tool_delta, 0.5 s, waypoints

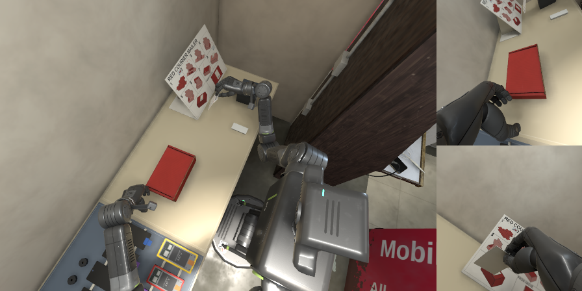R 20 811 614, -59 80 14, -75 -60 27, 0, tips 15 42 124, 20 52 125, 4 54 125, -12 49 121, -28 50 109. L -275 849 107, 8 98 -20, 13 -21 -97, 52, tips 15 -13 124, 21 -80 125, 4 -80 125, -12 -80 121, -28 -83 109. Base. Camera 1873, 2 92 39, 100 -2 0

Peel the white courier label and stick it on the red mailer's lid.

R613582562500493503501t502515493i500490496m500496498r500499499l500500500 L499500501500500500499t500500501i500500500m500500500r500500500l500500500 B500500500
